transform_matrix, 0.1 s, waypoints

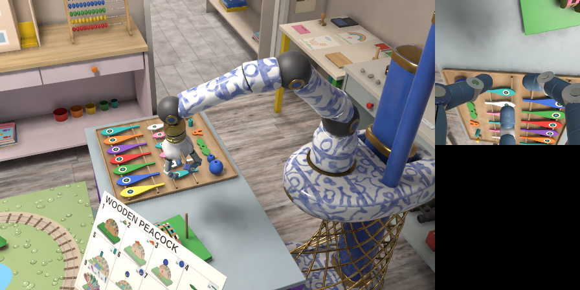R 545 -71 205, -14 -16 -98, 86 -51 -4, 39, tips 0 -27 147, 24 14 147, -24 14 146. Base. Camera 836 960 1140, -29 -73 -62, -94 35 2
matrix: 0.489 0.862 -0.135 0.545 0.848 -0.506 -0.161 -0.071 -0.207 -0.036 -0.978 0.205; gripper: 0.039; thumb: 0.000 -0.027 0.147; index: 0.024 0.014 0.147; middle: -0.024 0.014 0.146
base: 0.000 0.000 0.000

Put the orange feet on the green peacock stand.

matrix: 0.487 0.862 -0.140 0.520 0.847 -0.505 -0.168 -0.136 -0.215 -0.037 -0.976 0.176; index: 0.025 0.014 0.147
base: 0.000 -0.001 0.001
